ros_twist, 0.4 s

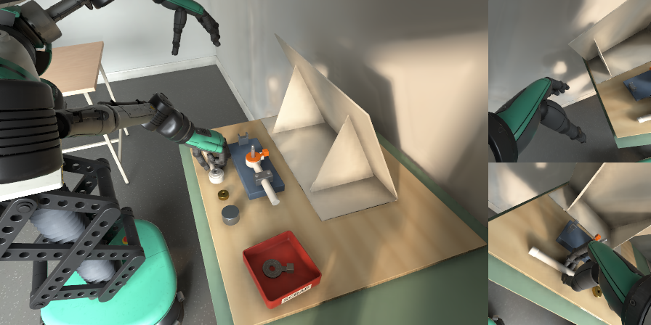R 428 -243 28, -1 0 -100, 99 -13 -1, 14, tips 15 31 124, 23 60 126, 6 60 126, -10 41 66, -21 39 60. L 496 -41 261, 0 0 -100, -100 0 0, 96, tips 15 12 123, 21 -106 124, 4 -106 125, -13 -107 122, -28 -104 102. Camera 268 -786 533, 31 67 -67, 89 -46 -5

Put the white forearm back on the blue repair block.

right_twist: {linear: {x: -0.001, y: 0.000, z: 0.002}, angular: {x: 0.00, y: 0.00, z: 0.00}}
right_gripper: {position: 0.000}
right_thumb: {thumb_x: 0.005, thumb_y: 0.043, thumb_z: -0.016}
right_index: {index_x: -0.004, index_y: -0.016, index_z: -0.007}
right_middle: {middle_x: -0.002, middle_y: -0.019, middle_z: -0.010}
right_ring: {ring_x: 0.000, ring_y: 0.000, ring_z: -0.007}
right_little: {little_x: 0.000, little_y: 0.000, little_z: -0.005}
left_twist: {linear: {x: 0.000, y: 0.000, z: 0.000}, angular: {x: 0.00, y: 0.00, z: 0.00}}
left_gripper: {position: 0.096}
left_thumb: {thumb_x: 0.000, thumb_y: 0.000, thumb_z: 0.000}
left_index: {index_x: 0.000, index_y: 0.000, index_z: 0.000}
left_middle: {middle_x: 0.000, middle_y: 0.000, middle_z: 0.000}
left_ring: {ring_x: 0.000, ring_y: 0.000, ring_z: 0.000}
left_little: {little_x: 0.000, little_y: 0.000, little_z: 0.000}
